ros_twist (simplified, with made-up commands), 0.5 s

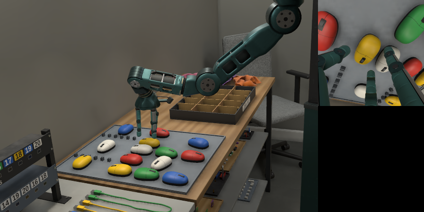R 507 280 78, -3 8 -100, -33 94 9, 70, tips 0 -52 153, 33 19 164, -34 20 164. Base. Camera -644 1290 701, 69 -65 -32, -70 -71 -7

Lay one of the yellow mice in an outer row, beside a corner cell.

twist: {linear: {x: -0.001, y: 0.007, z: -0.028}, angular: {x: 0.01, y: 0.00, z: -0.02}}
gripper: {position: 0.070}
thumb: {thumb_x: 0.000, thumb_y: 0.000, thumb_z: 0.000}
index: {index_x: 0.000, index_y: 0.000, index_z: 0.000}
middle: {middle_x: 0.000, middle_y: 0.000, middle_z: 0.000}
cmd_vel: {linear: {x: 0.000, y: 0.000}, angular: {z: 0.000}}
